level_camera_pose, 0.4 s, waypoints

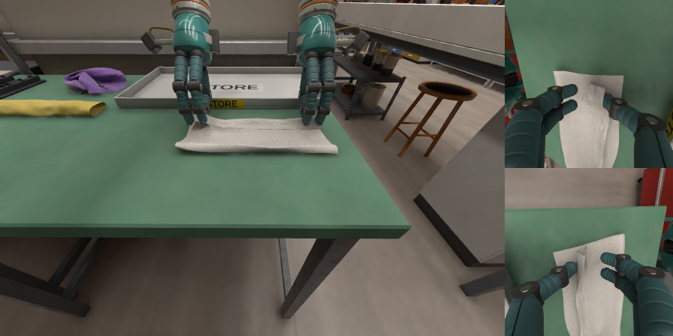R 106 157 312, 1 89 -45, -2 -45 -89, 30, tips 0 -24 145, 12 23 147, -12 23 147. L -96 154 309, 1 88 -47, 3 47 88, 30, tips 0 24 145, 12 -23 147, -12 -23 147. Base. Head 0 43. Camera 184, 0 68 73, 100 0 0
R527539328501589455498455411030t500500500i500500500m500500500 L476539327501588453503547588030t500500500i500500500m500500500 B500500500 E500500

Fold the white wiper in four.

R527539329501590457498457410031m500501500 L476538328501590457503543590030
